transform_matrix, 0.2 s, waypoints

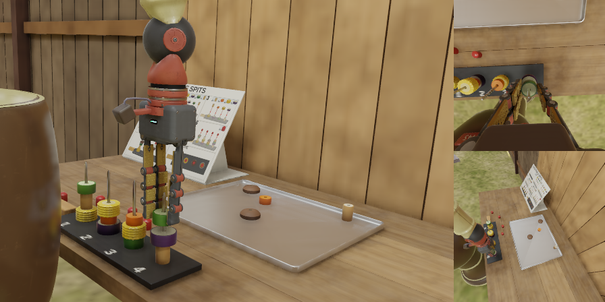R 327 -163 111, -1 0 -100, -2 -100 0, 35. Base. Camera -137 -728 372, 72 66 -21, 69 -73 5
matrix: 1.000 -0.016 -0.007 0.327 -0.016 -1.000 -0.001 -0.163 -0.007 0.001 -1.000 0.111; gripper: 0.035
base: 0.000 0.000 0.000

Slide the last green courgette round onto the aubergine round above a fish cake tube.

matrix: 1.000 -0.015 -0.001 0.327 -0.015 -1.000 -0.003 -0.163 -0.001 0.003 -1.000 0.097; gripper: 0.026
